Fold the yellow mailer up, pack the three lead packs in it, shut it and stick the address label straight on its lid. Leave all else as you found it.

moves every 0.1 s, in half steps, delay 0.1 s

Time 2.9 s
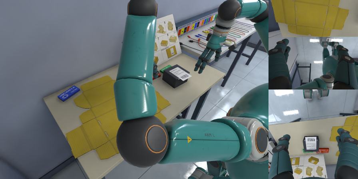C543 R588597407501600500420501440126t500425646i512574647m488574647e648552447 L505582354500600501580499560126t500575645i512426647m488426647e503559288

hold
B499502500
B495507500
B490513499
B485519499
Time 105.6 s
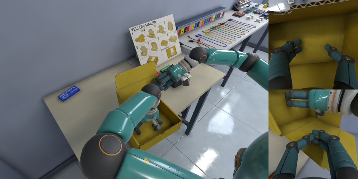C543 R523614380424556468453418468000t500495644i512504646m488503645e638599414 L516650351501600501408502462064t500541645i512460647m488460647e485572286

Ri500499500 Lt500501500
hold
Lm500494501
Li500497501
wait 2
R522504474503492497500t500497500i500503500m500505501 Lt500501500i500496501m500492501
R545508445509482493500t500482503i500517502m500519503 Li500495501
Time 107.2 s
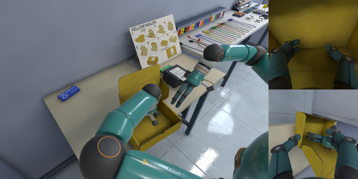C543 R550618366454581464453444432069t500456646i512542647m488543647e643590414 L511647366494596527408505461071t500543645i512455647m488454646e485572285

R552510541527464477500 L462502540502494501500
R541508543524458484500m500499500 L462500538
R530508543520456489500 L462502538500496500500
R523508544521454491500 L462500540500494500500
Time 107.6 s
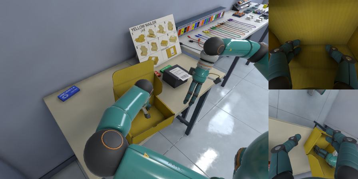C543 R563620374477593473468467411069t500457646i512542647m488543647e644586414 L503647376492595530410506458069t500543645i512457647m488458647e486574290

R518508544520452493500 L463500541500494500500
R517508544518452494500 L462500538500496500500
R517508544517452496500 L462500538500496500500
R517508544519452497500 L463500541502494501500
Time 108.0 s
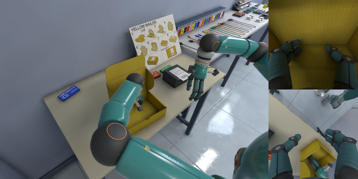C543 R567622384490598481501481402069t500457646i512542647m488542647e642586414 L494647385491595530411506454068t500543645i512457647m488458647e487576296

R517506542519452497500 L463500541
R515506541517452496500 L464500539499496502500
R517508544518452494500 L462500540499494502500
R516508539517456496500e514474497 L463502541e509510521
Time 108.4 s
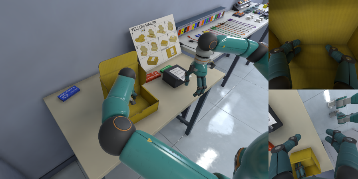C543 R571624394497600492537494407069t500457646i512542647m488542647e643586414 L486647394490595529413506451068t500543645i512457647m488458647e490580303

R510504524510472498500e512472496 L462502540502496501500e523512540
R503500508504490500500 L469494533498494499500e526510541
L493468495489490489500
R500498500500500500500 L518440456483486478500
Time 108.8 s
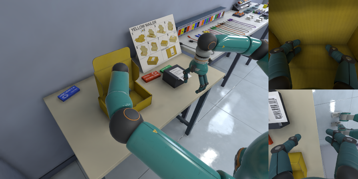C543 R574625400500600500556500417069t500457646i512542647m488542647e645583414 L478647402489595529415506448068t500543645i512457647m488458647e495583312

L529426434480486474500
L525430428478488474500
L502444423481490479500
L476462416486492486500
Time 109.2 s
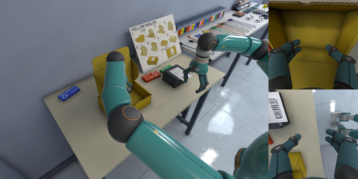C543 R574624400500600500556500417069t500457646i512542647m488542647e645583414 L483633390504599515422512439068t500543645i512457647m488458647e494576308

L454478414
R498500499 L439490416497500497500
L434496419
L435496423500504500500
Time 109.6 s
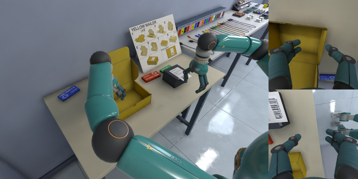C543 R573624400500600500556500417069t500457646i512542647m488542647e645583414 L474627371510599509425514436068t500543645i512457647m488458647e487573294

L436494430499520502500
L443496448498540504500
L457498473498552506500
L469498491500558506500
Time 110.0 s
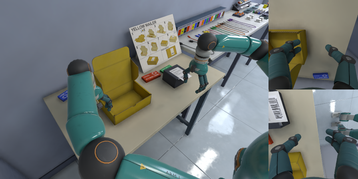C543 R573625400500600500556500417069t500457646i512542647m488542647e645583414 L461626356510599508415513448068t500543645i512457647m488458647e484574284

L478498502500560506500
L482500506500560506500
L485502509499560508500
L485500509499562508500
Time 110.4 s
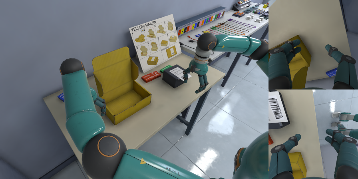C543 R573625400500600500556500417069t500457646i512542647m488542647e645583414 L455625356508600503401508489068t500543645i512457647m488458647e485576288

L485500509500560506500e509498521
L487500510500560506500e509494521
L487500510500560506500
L487500510500556506500
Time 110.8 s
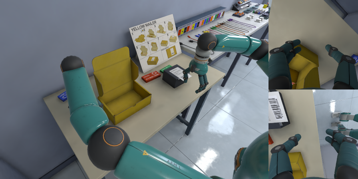C543 R573624400500600500556500417069t500457646i512542647m488542647e645582413 L452625358503600501406503535068t500543645i512457647m488458647e486575293

L491500505500536504500
hold
hold
hold
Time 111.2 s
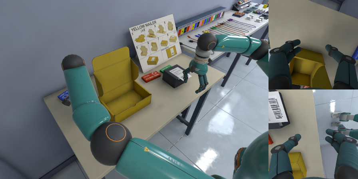C543 R573625400500600500556500417069t500457646i512542647m488542647e645582413 L450626359500600500419500559068t500543645i512457647m488458647e487576295

hold
hold
hold
L502498501
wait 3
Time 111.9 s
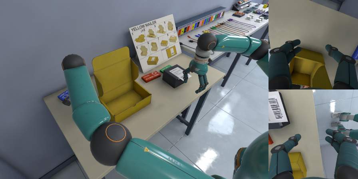C543 R573625400500600500556500417069t500457646i512542647m488542647e645582413 L450625359500600500419500559068t500543645i512457647m488458647e487576295

B503500500
B512501500
B524502500
B536502500
B547503499
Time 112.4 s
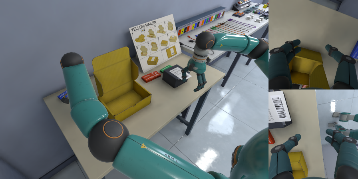C543 R571624403500600500556500417069t500457646i512542647m488542647e641582417 L447625362500600501419500559068t500543645i512457647m488458647e484576299

B554504499
B559504500
B563504500
B562504500
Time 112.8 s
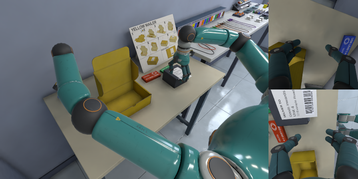C543 R555624421500600500555500417069t500457646i512542647m488542647e626582435 L432625380500600500419500559068t500543645i512457647m488458647e469576317

B559504500
B554504500
B546503499
B538502499
